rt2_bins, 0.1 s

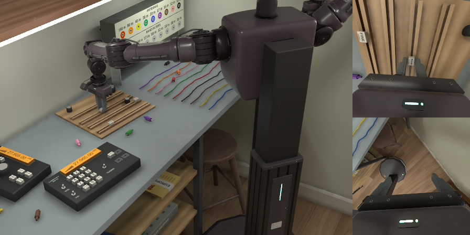R 326 -393 329, 0 0 -100, 0 -100 0, 110. L 477 550 35, 0 0 -100, 85 52 0, 23. Base. Camera -1244 736 1038, 81 -25 -53, -31 -95 -3

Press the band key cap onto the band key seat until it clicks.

0 128 128 128 128 128 128 0 128 128 128 129 128 128 255 128 128 128
